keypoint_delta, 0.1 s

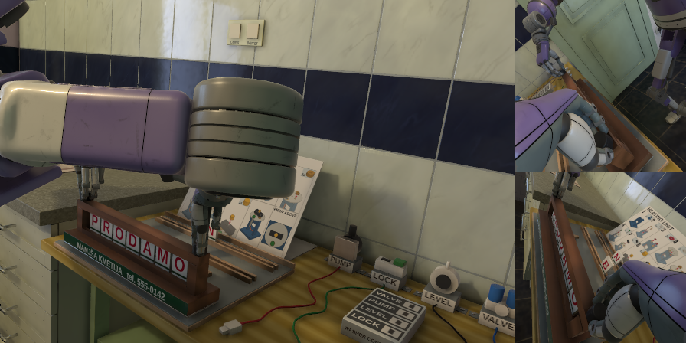R -76 306 717, 0 100 0, -15 0 99, 21, tips 14 28 124, 23 65 125, 6 64 125, -10 43 56. L -397 306 963, 1 100 0, -64 0 76, 21, tips 17 -29 124, 24 -64 125, 6 -65 125, -11 -43 56. Base. Camera 446, 2 21 98, 99 -11 0

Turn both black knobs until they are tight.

R500501500489500515512499485t502514496i500494499m500493498r500500500 L502501500515500492480500505t499486496i499504499m500506498r500500500 B500500500
